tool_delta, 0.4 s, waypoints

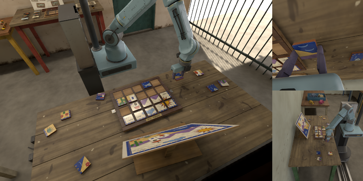R 261 587 644, 0 100 -1, 92 0 38, 51. Base. Camera 656, -3 75 66, 100 4 0

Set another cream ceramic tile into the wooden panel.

R491363503501500500495
